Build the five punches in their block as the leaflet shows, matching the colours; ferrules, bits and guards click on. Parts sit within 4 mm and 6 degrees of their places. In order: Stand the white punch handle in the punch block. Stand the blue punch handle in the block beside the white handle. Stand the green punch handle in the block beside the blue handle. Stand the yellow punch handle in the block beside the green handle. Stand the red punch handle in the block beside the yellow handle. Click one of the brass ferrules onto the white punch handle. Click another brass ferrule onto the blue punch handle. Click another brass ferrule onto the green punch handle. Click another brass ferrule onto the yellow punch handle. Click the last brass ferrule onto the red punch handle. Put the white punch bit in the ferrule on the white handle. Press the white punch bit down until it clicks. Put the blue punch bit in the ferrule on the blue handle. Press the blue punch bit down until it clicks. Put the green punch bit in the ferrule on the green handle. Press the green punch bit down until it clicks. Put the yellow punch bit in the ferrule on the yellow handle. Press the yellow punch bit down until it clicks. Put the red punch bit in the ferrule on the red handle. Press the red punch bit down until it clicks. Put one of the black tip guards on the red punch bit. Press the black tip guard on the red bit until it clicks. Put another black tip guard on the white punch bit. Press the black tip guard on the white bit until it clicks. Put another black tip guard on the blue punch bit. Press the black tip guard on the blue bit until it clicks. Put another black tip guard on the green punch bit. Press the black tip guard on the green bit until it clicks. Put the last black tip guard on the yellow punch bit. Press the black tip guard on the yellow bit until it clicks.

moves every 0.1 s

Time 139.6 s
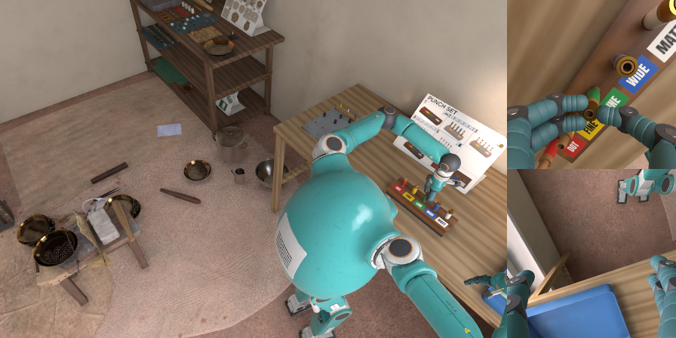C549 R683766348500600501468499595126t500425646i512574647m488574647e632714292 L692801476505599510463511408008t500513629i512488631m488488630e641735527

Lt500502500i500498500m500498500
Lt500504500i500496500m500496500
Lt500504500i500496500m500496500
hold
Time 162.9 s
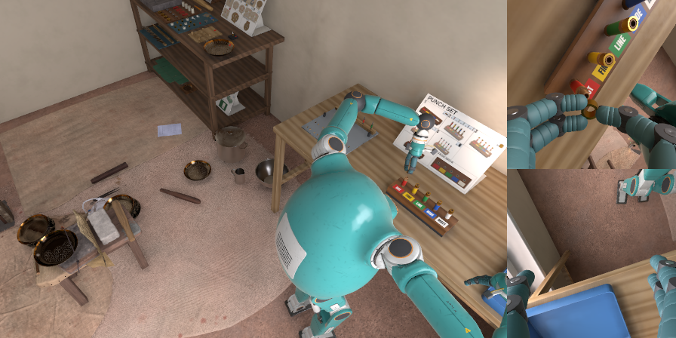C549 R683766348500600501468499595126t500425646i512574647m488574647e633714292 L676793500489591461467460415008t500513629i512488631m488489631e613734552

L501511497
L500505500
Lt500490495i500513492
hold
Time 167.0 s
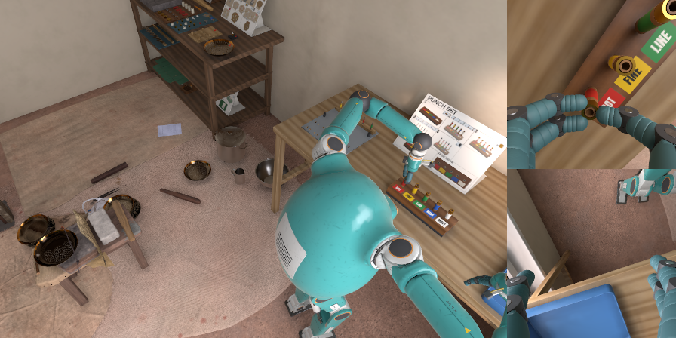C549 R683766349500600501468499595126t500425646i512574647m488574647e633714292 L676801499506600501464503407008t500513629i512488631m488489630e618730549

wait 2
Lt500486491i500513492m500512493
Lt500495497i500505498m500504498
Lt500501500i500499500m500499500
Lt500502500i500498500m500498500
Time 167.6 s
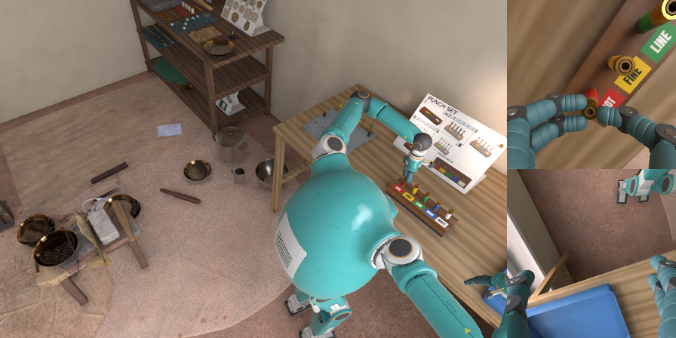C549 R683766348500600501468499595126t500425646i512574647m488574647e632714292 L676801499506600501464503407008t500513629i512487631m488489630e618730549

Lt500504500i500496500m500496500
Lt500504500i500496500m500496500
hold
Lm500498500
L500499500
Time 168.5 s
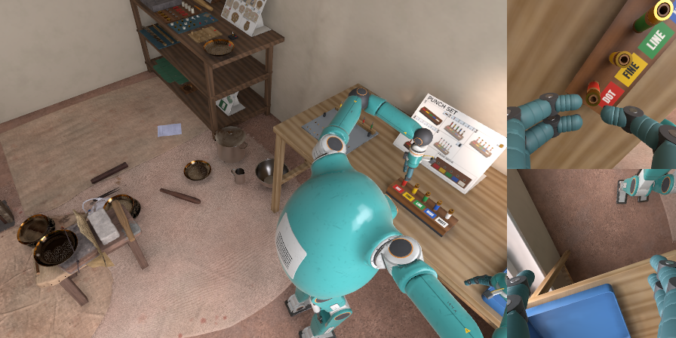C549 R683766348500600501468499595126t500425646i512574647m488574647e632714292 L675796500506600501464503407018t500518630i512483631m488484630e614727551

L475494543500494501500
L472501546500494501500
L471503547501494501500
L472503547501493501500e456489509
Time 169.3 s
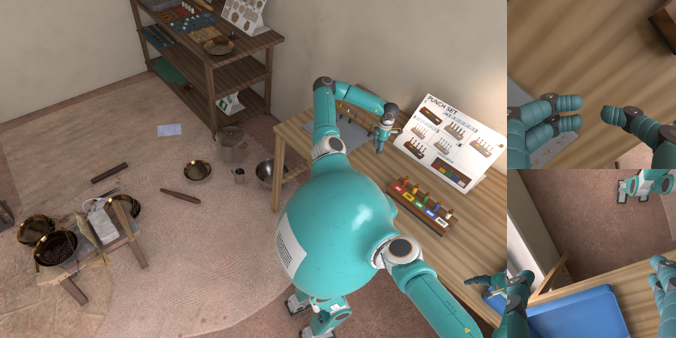C549 R683766349500600501468499595126t500425646i512574647m488574647e632714292 L650795543503600503483503402017t500518630i512483630m488484630e577720559

L471503547500494501500
L471503547500493501500
L471503548501493501500
L472502548501494501500
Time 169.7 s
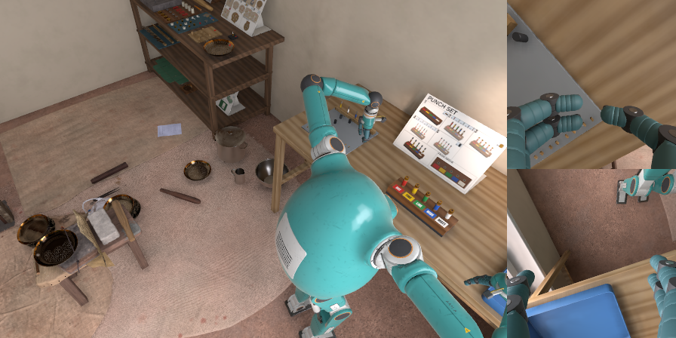C549 R683766348500600501468499595126t500425646i512574647m488574647e632714292 L639796561503600503492503400017t500518630i512483630m488484630e564717558

L472502547501494501500
L471503547501494500500
L471503547500494500500
L472503547500493501500
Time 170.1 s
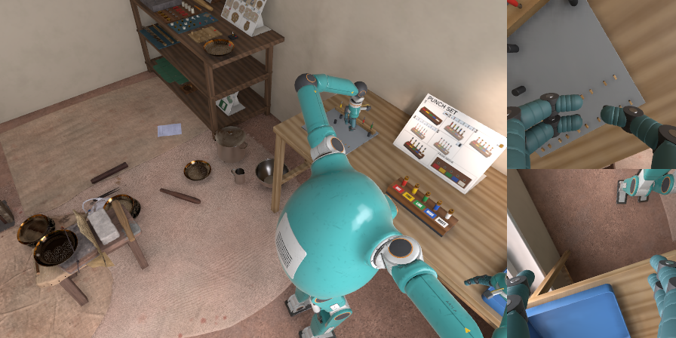C549 R683766348500600501468499595126t500425646i512574647m488574647e632714292 L625797585502600503502503400017t500518630i512483630m488484630e558715556

L472503546501493501500
L472503546501494501500
L472502547501494501500
L472502546501494501500
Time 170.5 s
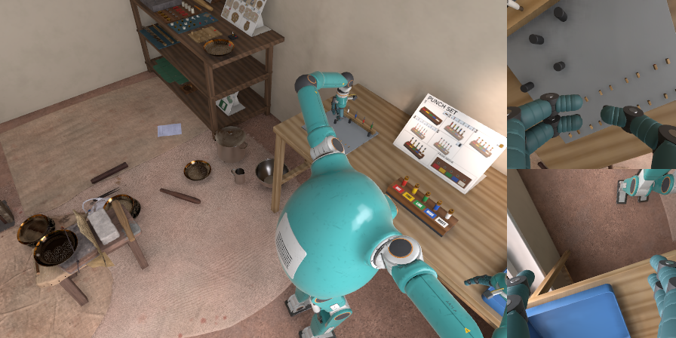C549 R683766348500600501468499595126t500425646i512574647m488574647e632714292 L615799604500600504511504401017t500518630i512483630m488484630e559717557

L476503540501495501500
L481502532501496500500
L487501521501497500500
L493500511
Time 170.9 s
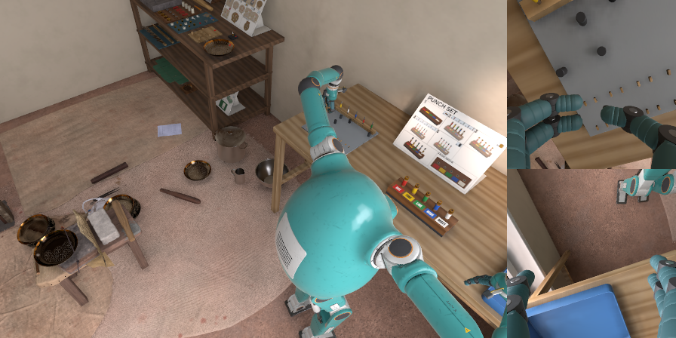C549 R683766349500600501468499595126t500425646i512574647m488574647e632714292 L605800621499600504518504402017t500518630i512483630m488484630e563721559

L497500505
L500501501500499500500
hold
L500500500
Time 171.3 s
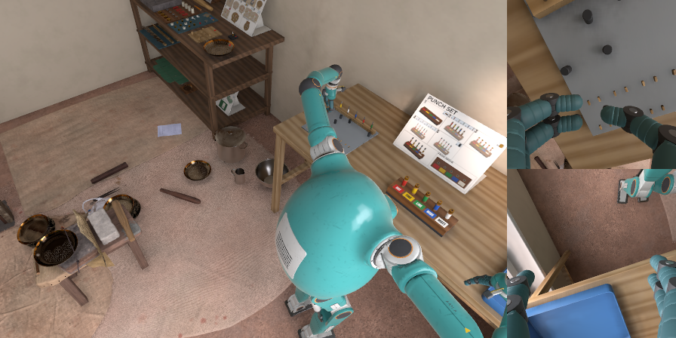C549 R683766348500600501468499595126t500425646i512574647m488574647e632714292 L604800622499600504520504402017t500518630i512483630m488484630e564722559

hold
B499504495
B497511486
B494518476
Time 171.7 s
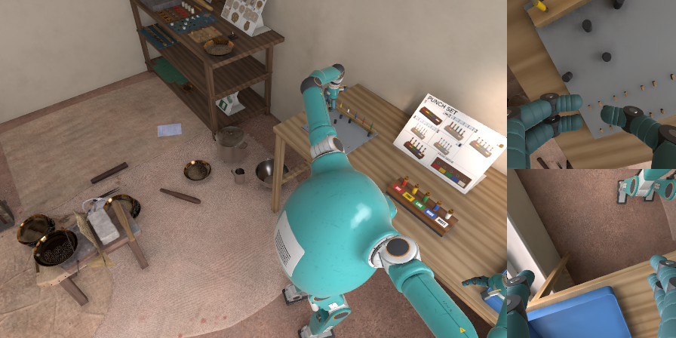C549 R681766348500600501470499595126t500425646i512574647m488574647e629714293 L607799623499600505518505402017t500518630i512483630m488484630e565722561

B492525469
B491530464
B490532460
B490532459
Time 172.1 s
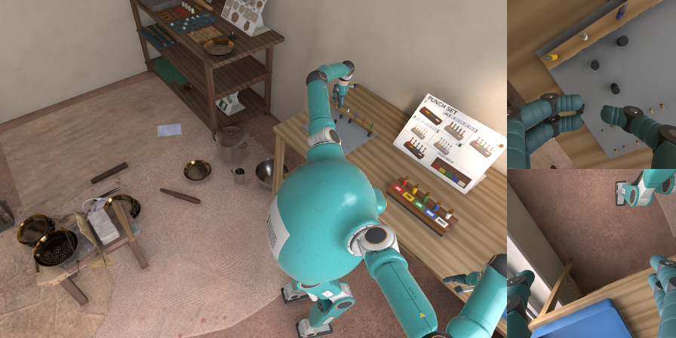C549 R662766349500600501482499598126t500425646i512574647m488574647e607714300 L623800631500600504505504400017t500518630i512483630m488484630e573722573

B491530461
B492527465
B494522471
B496516480
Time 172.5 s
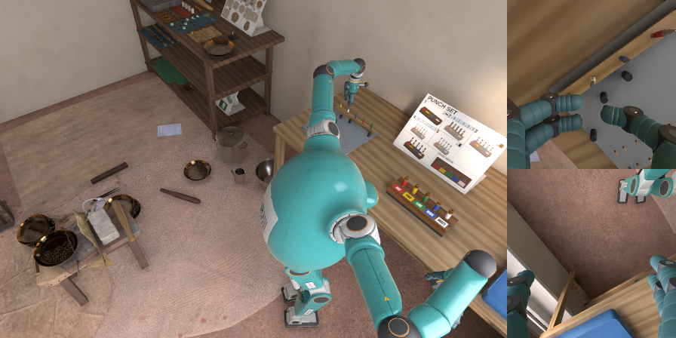C549 R649766352501600501491499600126t500425646i512574647m488574647e587714309 L636800636500600504496504400017t500518630i512483630m488484630e583722584

B497509489
hold
hold
hold
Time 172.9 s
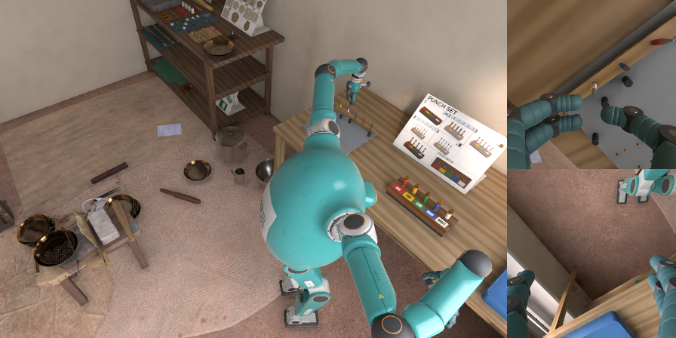C549 R646766352501600501493499600126t500425646i512574647m488574647e584714310 L639799636500600504494504400017t500518630i512483630m488484630e584722586

hold
hold
hold
hold
hold
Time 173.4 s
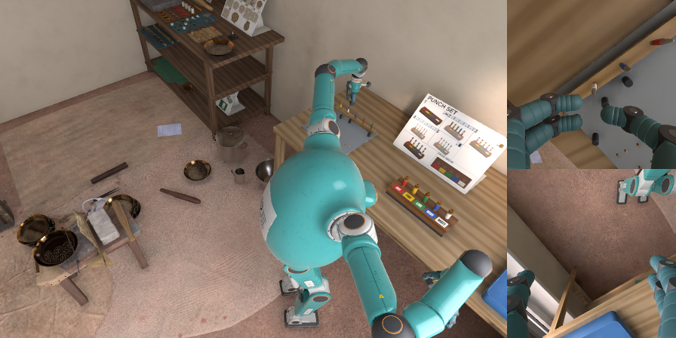C549 R646766352501600501493499600126t500425646i512574647m488574647e584714310 L639800637500600504494504400017t500518630i512483630m488484630e584722586

L500504500500502500500
L500508500500504500500
L499511500500505500500
L499511500500506500500
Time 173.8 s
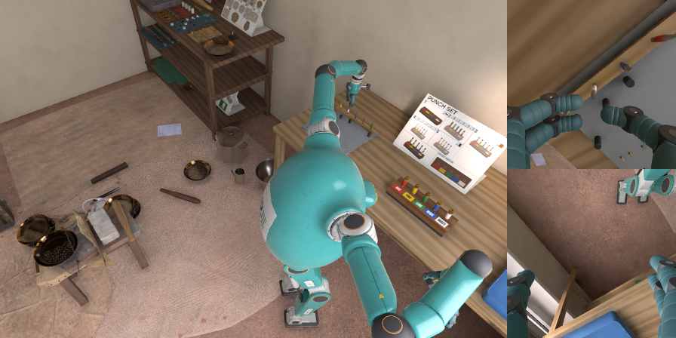C549 R646766352501600501493499600126t500425646i512574647m488574647e584714310 L639802636501600504490504401017t500518630i512483630m488484630e585723586

L500509500500505500500
L500505500
L500502500500501500500
hold
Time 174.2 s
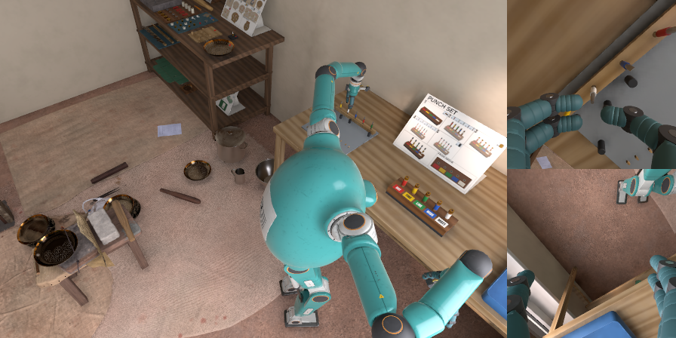C549 R646766352501600501493499600126t500425646i512574647m488574647e584714310 L638805636501600504485504401017t500518630i512483630m488484630e585724586

hold
L500504500
L499509500
L498515500
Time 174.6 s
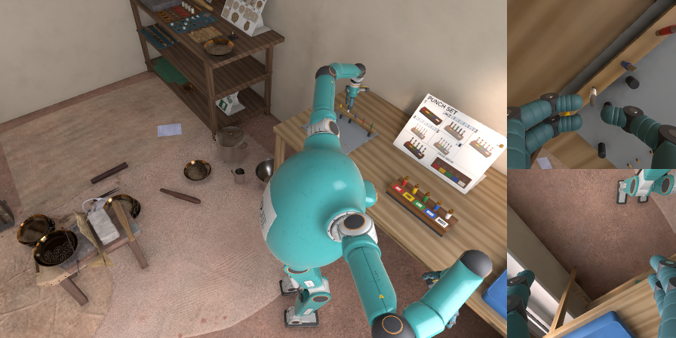C549 R646766352501600501493499600126t500425646i512574647m488574647e584714310 L638808636501600504484504401017t500518630i512483630m488484630e585724586

L498518500
L499517500
L499515500
L500511500
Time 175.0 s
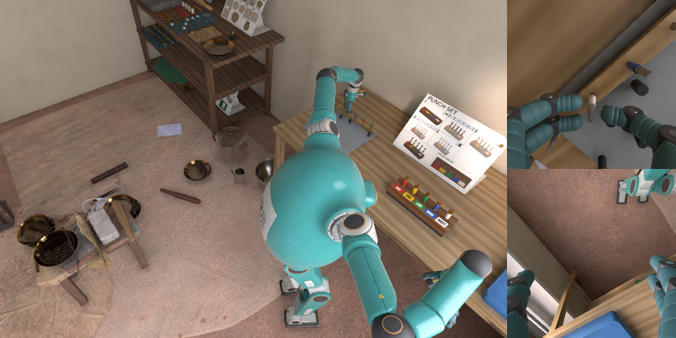C549 R646766352501600501493499600126t500425646i512574647m488574647e584714310 L638815636501600504484504401017t500518630i512483630m488484630e587728586

L500506500
L500502500
L500501500
hold
Lt500496500i500504500m500504500
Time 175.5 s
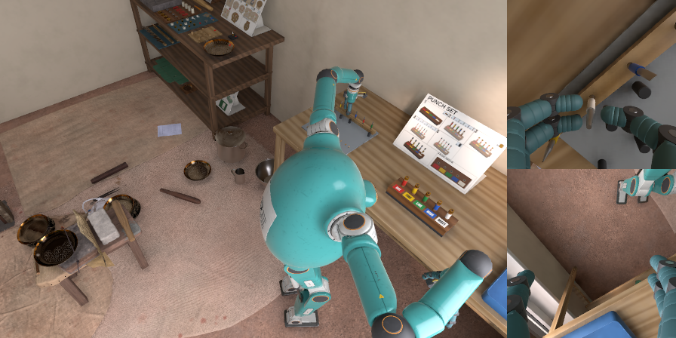C549 R646766352501600501493499600126t500425646i512574647m488574647e584714310 L638816636501600504484504401017t500518630i512483630m488484630e587728586

Lt500495500i500505500
Lm500505500
Lt500496500i500505500m500505500
Lt500497500i500505500m500505500
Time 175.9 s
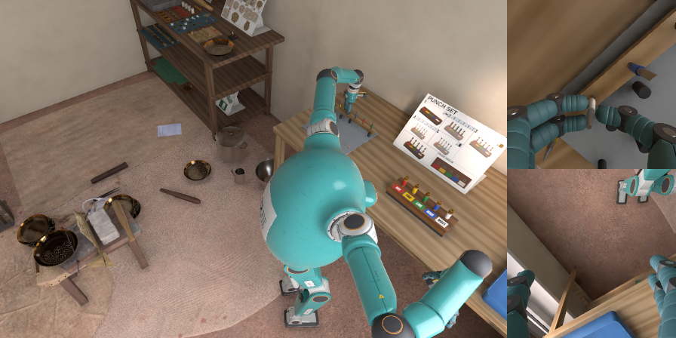C549 R646766352501600501493499600126t500425646i512574647m488574647e584714310 L638816636501600504484504401006t500512630i512489630m488490630e587728586

Lt500496500i500505500m500505500
Lt500496500i500505500m500505500
Lt500500499i500501500m500499500
Lt500498497i500503498m500501499
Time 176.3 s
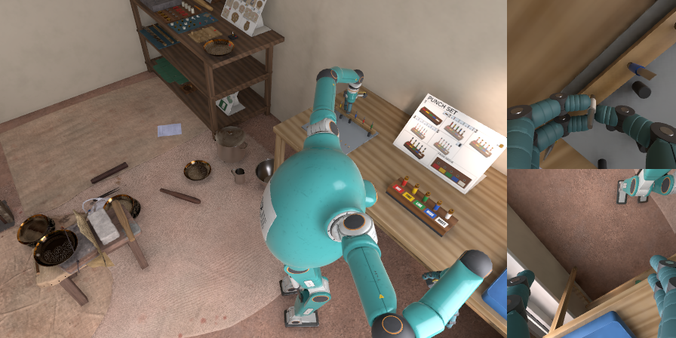C549 R646766352501600501493499600126t500425646i512574647m488574647e584714310 L638816636501600504485504401002t500511630i512491631m488493630e587728586

Lt500495495i500505496m500503497
L500500500t500493495i500507496m500505497
L500496500i500507496
L500491500t500493496i500508496m500503499
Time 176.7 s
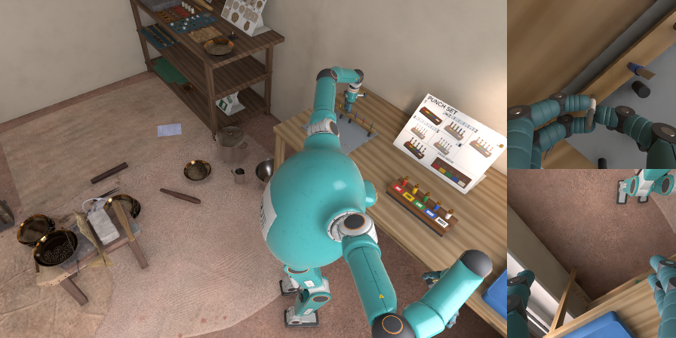C549 R646766352500600501493499600126t500425646i512574647m488574647e584714310 L638815636501600504484504401000t500510629i512491631m488497627e587728586

L499486500i500509496
L500482500t500494497i500508496m500501500
L500479499t500496498i500506497m500498501
L500479499t500497499m500498502
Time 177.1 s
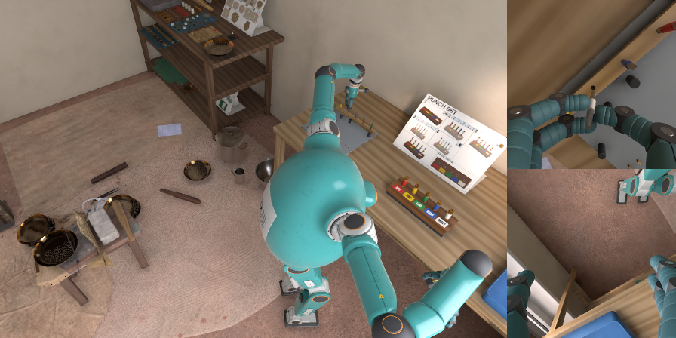C549 R646766352501600501493499600126t500425646i512574647m488574647e584714310 L638807636501600504484504401000t500510629i512491631m488497628e585724586

L500487500
Lm500499501
hold
hold
L501490497
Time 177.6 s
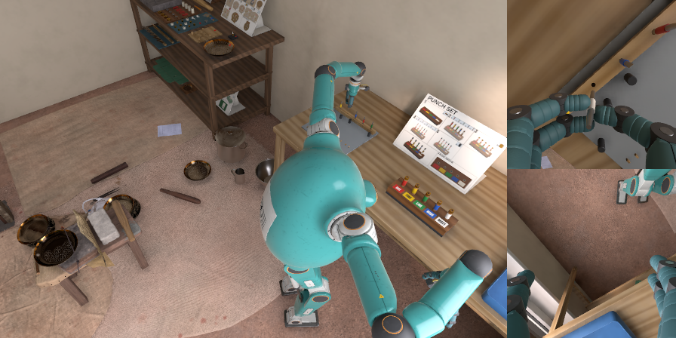C549 R646766352500600501493499600126t500425646i512574647m488574647e584714310 L638805636501600504484504401000t500510630i512491631m488496629e584723586

L503480492
L508477479
L514479466
L517484457500501500500
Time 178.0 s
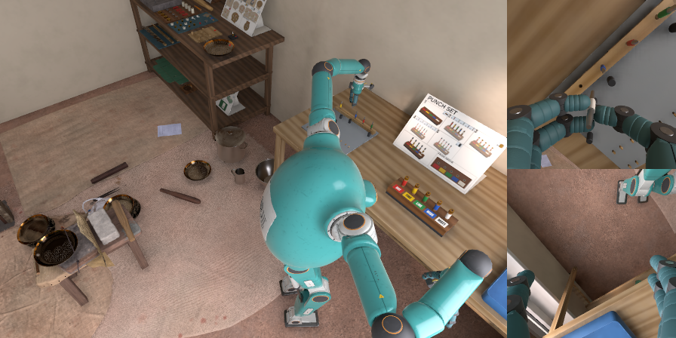C549 R646766352501600501493499600126t500425646i512574647m488574647e584714310 L641796627501600504484505401000t500510630i512491631m488496629e580718585

L519490452500502500500
L520493451500502500500
L521493450500502500500
L520493450499502500500
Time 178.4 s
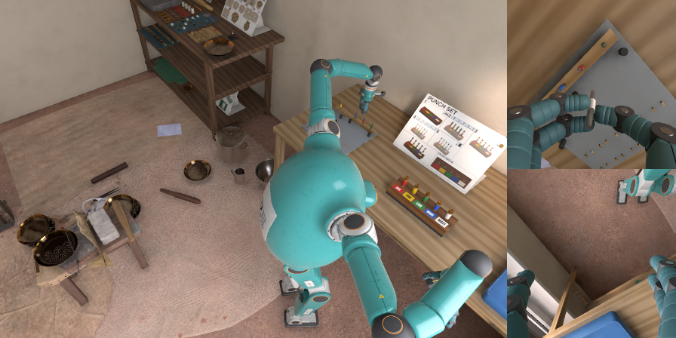C549 R646766352500600501493499600126t500425646i512574647m488574647e584714310 L648792609501600505482506402000t500510630i512491631m488496629e578715585

L520493450
L520493450499502500500
L521494450
L521494450500502500500e520505499
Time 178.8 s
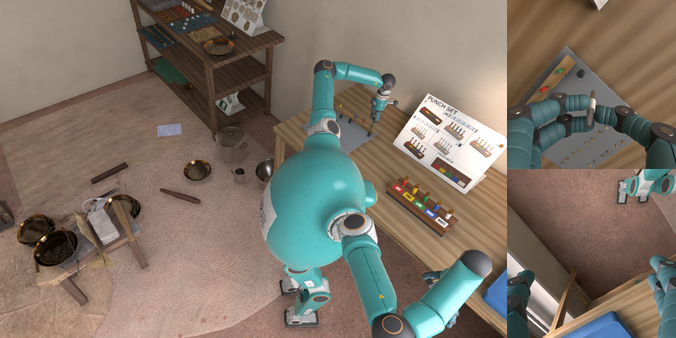C549 R646766352500600501493499600126t500425646i512574647m488574647e584714310 L658788584501600505479505402000t500510630i512491631m488496629e583717585

L520493450e523503497
L520492450500502500500e526505497
L519494450499502500500e528509496
L520493450
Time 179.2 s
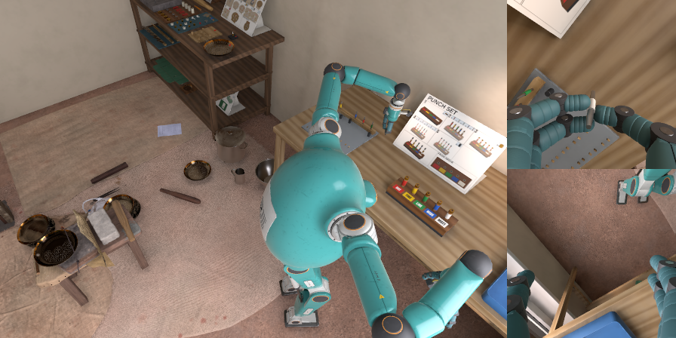C549 R646766352500600501493499600126t500425646i512574647m488574647e584714310 L665786564501600505476506403000t500510630i512491631m488496629e595719583

L520493451500501500500
L520495450500502500500
L521493450500502500500
L520494450499502500500
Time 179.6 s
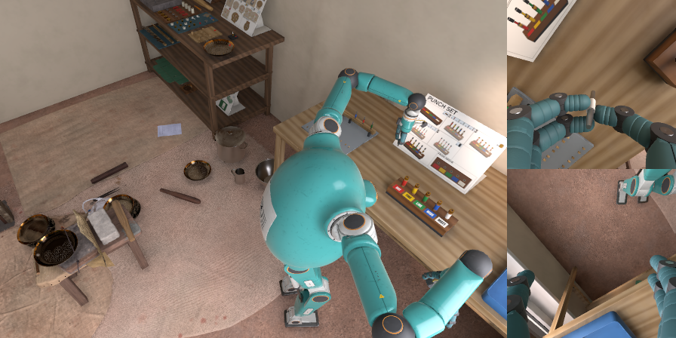C549 R646766352500600501493499600126t500425646i512574647m488574647e584714310 L674783542502600506474506404000t500510630i512491631m488496629e611723578

L520494449499502500500t500498499i500507496e539503478
L520496450500502500500e539501474
L520497450500502499500
L520498450500502499500
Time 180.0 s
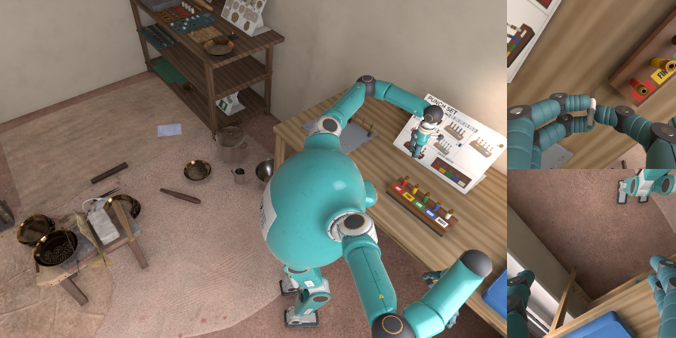C549 R646766352501600501493499600126t500425646i512574647m488574647e584714310 L684780517502600505471506405000t500510630i512491631m488496629e629725566

L520500450
L520501450500502500500
L520500450t500497499
L520500450500502499500t500496498i500508495m500501499
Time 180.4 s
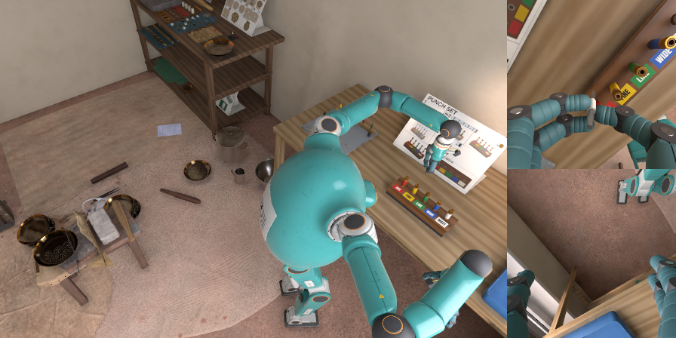C549 R646766352500600501493499600126t500425646i512574647m488574647e584714310 L691780497502600506468506405000t500510630i512491631m488496629e643727549

L520500450500502499500
L520500450
L520500449500502500500t500495498m500501500
L520500450500502499500i500509495
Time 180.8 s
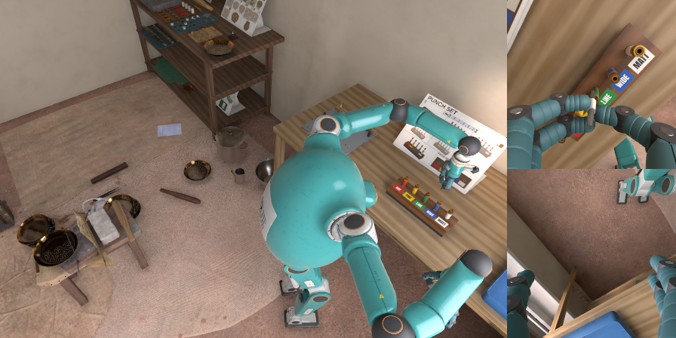C549 R646766352501600501493499600126t500425646i512574647m488574647e584714310 L700780475502600506466506406000t500510630i512491631m488497628e653727527

L519502452499502499500t500494497i500509494m500502499
L515509463t500493496i500510493
L510516476500501499500i500511493m500502499
L505516489
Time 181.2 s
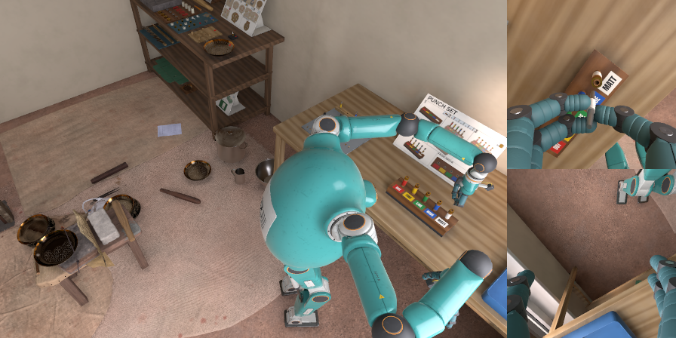C549 R646766352500600501493499600126t500425646i512574647m488574647e584714310 L707784455503600506464506407000t500510630i512491631m488498628e656729508

L501512497t500492496i500512493m500502499
L500506500
hold
hold
hold
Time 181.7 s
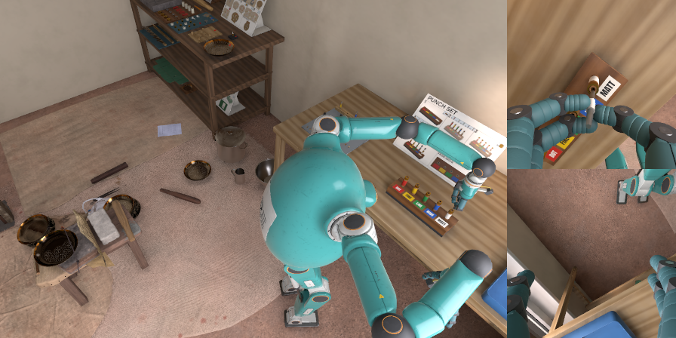C549 R646766352501600501493499600126t500425646i512574647m488574647e584714310 L708787454503600505464506407000t500509630i512491632m488499628e656731508

L500502500
L500505501
L500506500
L500505500
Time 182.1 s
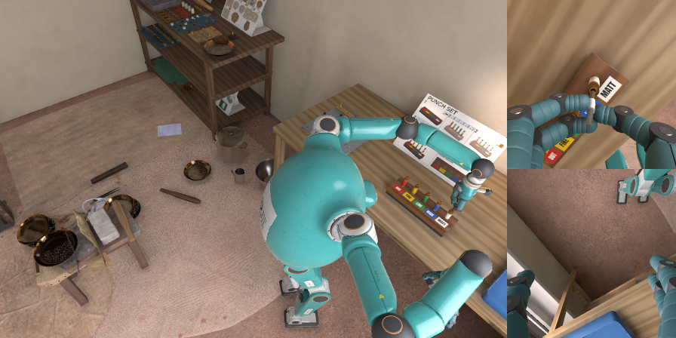C549 R646766352501600501493499600126t500425646i512574647m488574647e584714310 L708789455503600505464506407000t500509630i512491632m488499628e656732508

L500505500
L500506500
L500506500501500500500
L500506500
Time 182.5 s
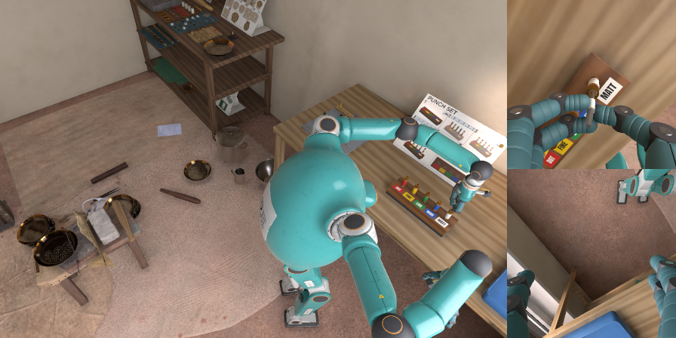C549 R646766352501600501493499600126t500425646i512574647m488574647e584714310 L708791454504600506464507407000t500509630i512491632m488499628e656733508

L500506500
L500506501
L500505501
L500505500
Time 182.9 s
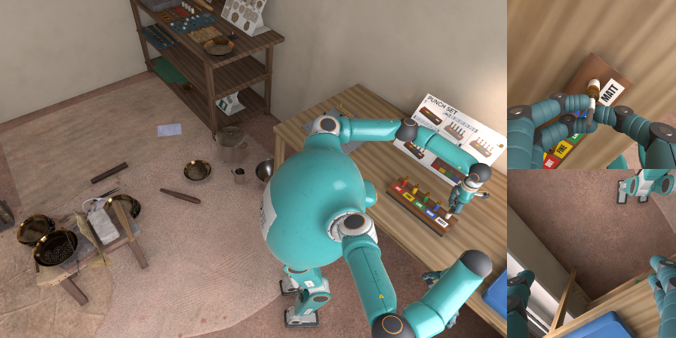C549 R646766352501600501493499600126t500425646i512574647m488574647e584714310 L708794455503600506464507407000t500509630i512491632m488499628e656734508

L500505500
L500506500
L500506500
L500505500
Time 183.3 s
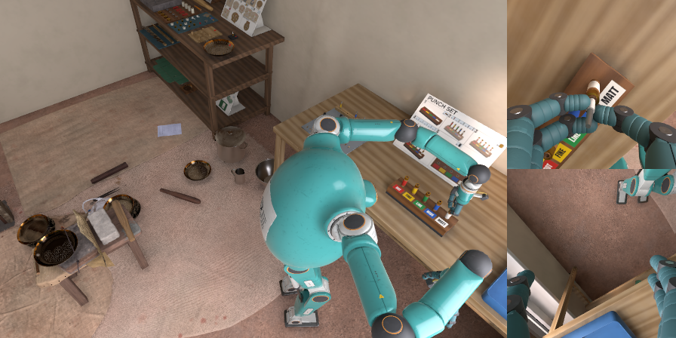C549 R646766352501600501493499600126t500425646i512574647m488574647e584714310 L708796455504600506464507407000t500509630i512490632m488499628e656735508

L500500500
hold
L500500500t500493496i500513491
hold
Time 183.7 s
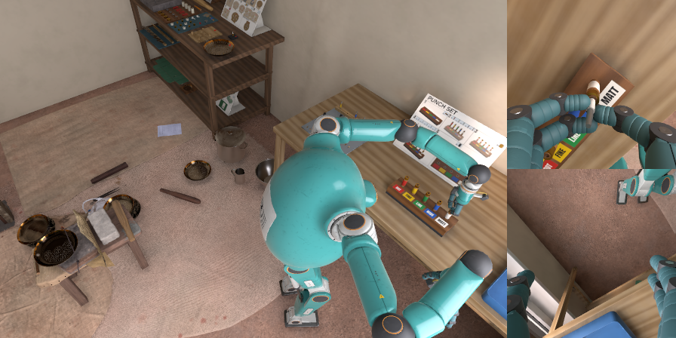C549 R646766352500600501493499600126t500425646i512574647m488574647e584714310 L708796455504600506464507407000t500509630i512491632m488499628e656735508

hold
hold
Lt500497498i500507496m500501500
Lt500499500i500501500m500501500
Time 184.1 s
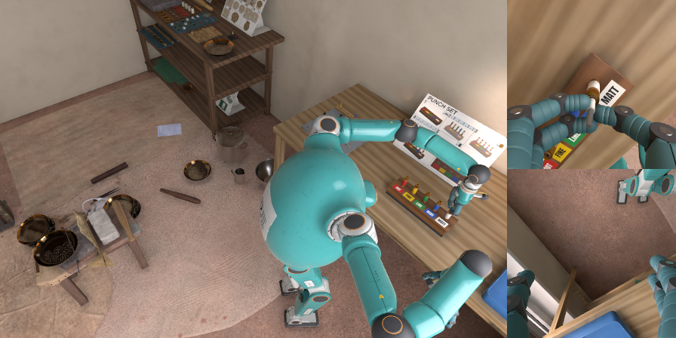C549 R646766352501600501493499600126t500425646i512574647m488574647e584714310 L708796455504600506464507407000t500509630i512491632m488499628e656735508

Lt500502500i500498500m500498500
Lt500503500i500497500m500497500
Lt500504500i500496500m500495500
Lt500506500i500494500m500490501
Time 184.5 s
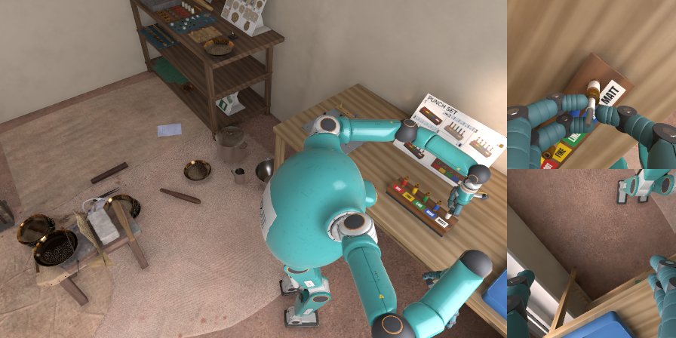C549 R646766352501600501493499600126t500425646i512574647m488574647e584714310 L708796455504600506464507407005t500513630i512487632m488495628e656735508

Lt500504499i500497499m500491501
Lt500502499m500493502
Lm500496502
hold
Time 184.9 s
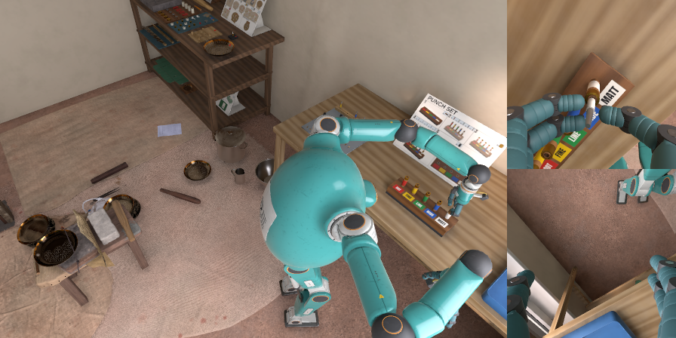C549 R646766352501600501493499600126t500425646i512574647m488574647e584714310 L708796455504600506464507407013t500516629i512485631m488487630e656735508

L500494500
L500484500m500499500
L498478500
L495479500499500501500
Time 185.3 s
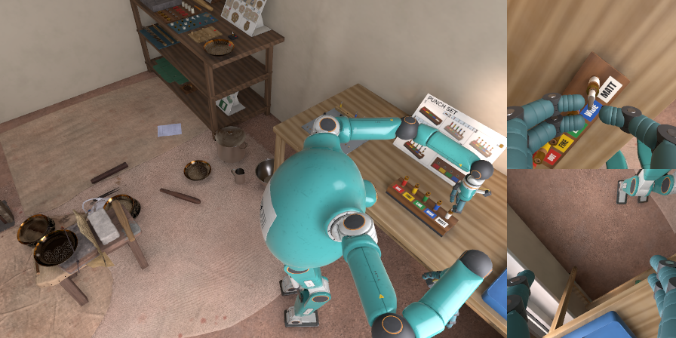C549 R646766352501600501493499600126t500425646i512574647m488574647e584714310 L707790455504600506464507407013t500516629i512485631m488486630e656732508

L495485501t500495500i500505500m500505500
L498492500499500501500
L500499500499500501500t500495500i500505500
L500503500t500496500i500505500m500505500
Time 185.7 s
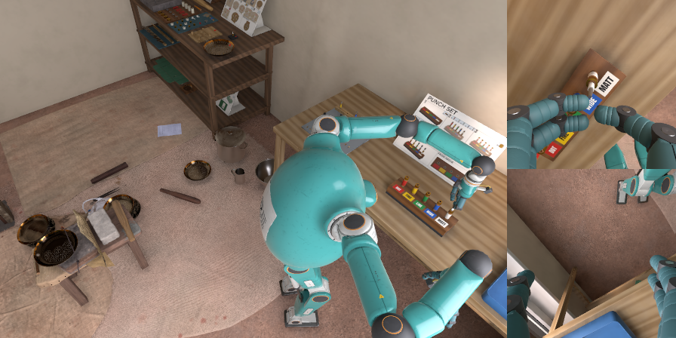C549 R646766352500600501493499600126t500425646i512574647m488574647e584714310 L706786455502600504464505407003t500511629i512490631m488491630e656730509

L500507500t500497500i500505500m500505500
L500512500t500496500i500505500m500505500
L500515500t500496500
L500518500t500499499i500500501m500501499
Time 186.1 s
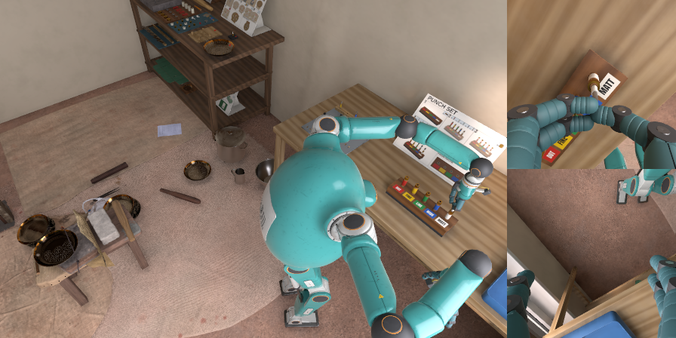C549 R646766352501600501493499600126t500425646i512574647m488574647e584714310 L706789455503600504464505407000t500507630i512498626m488495631e656732509

L499519500t500499498m500501499
Lt500499499
L499506500
L499491499t500498499i500496510m500502499
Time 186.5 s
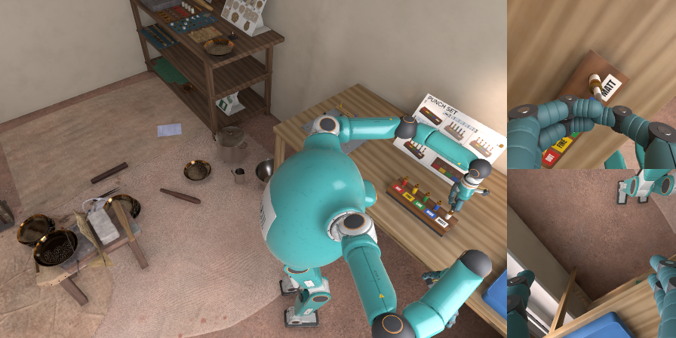C549 R646766352500600501493499600126t500425646i512574647m488574647e584714310 L706790455502600504464504407000t500507629i512501622m488496630e656733510

L499485499
L499489499
Lt500497498i500499503
Lt500496498m500502499
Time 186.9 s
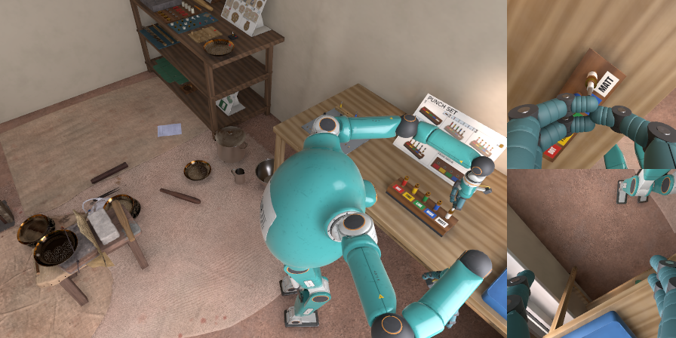C549 R646766352501600501493499600126t500425646i512574647m488574647e584714310 L706786455502600504464505407000t500506629i512498629m488497629e656731509

Li500501500
L500496502t500498498i500499500m500501499
L498487505t500504499i500494501m500495500
L494486516t500510501i500488502m500489501
L488495532t500511501i500487502m500488501
